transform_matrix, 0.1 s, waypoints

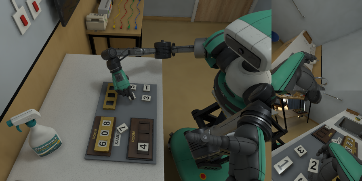R 530 -157 53, -34 -1 -94, -2 100 -1, 36, tips 15 11 124, 15 82 125, 6 43 74, -10 40 66, -21 39 59. L 514 400 497, 100 -1 8, -3 -95 30, 96, tips 15 12 123, 21 -106 124, 4 -106 125, -13 -107 122, -28 -104 102. Base. Camera 641 479 823, -14 -63 -76, -98 21 0
right matrix: -0.941 -0.015 -0.337 0.530 -0.012 1.000 -0.012 -0.157 0.337 -0.007 -0.941 0.053; gripper: 0.036; thumb: 0.015 0.011 0.124; index: 0.015 0.082 0.125; middle: 0.006 0.043 0.074; ring: -0.010 0.040 0.066; little: -0.021 0.039 0.059
left matrix: -0.075 -0.029 0.997 0.514 0.297 -0.955 -0.006 0.400 0.952 0.296 0.080 0.497; gripper: 0.096; thumb: 0.015 0.012 0.123; index: 0.021 -0.106 0.124; middle: 0.004 -0.106 0.125; ring: -0.013 -0.107 0.122; little: -0.028 -0.104 0.102
base: 0.000 0.000 0.000

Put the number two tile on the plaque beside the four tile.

right matrix: -0.941 -0.015 -0.338 0.530 -0.011 1.000 -0.012 -0.155 0.338 -0.008 -0.941 0.035; gripper: 0.037
left matrix: -0.075 -0.030 0.997 0.515 0.297 -0.955 -0.006 0.400 0.952 0.296 0.080 0.497
base: 0.001 0.001 0.001
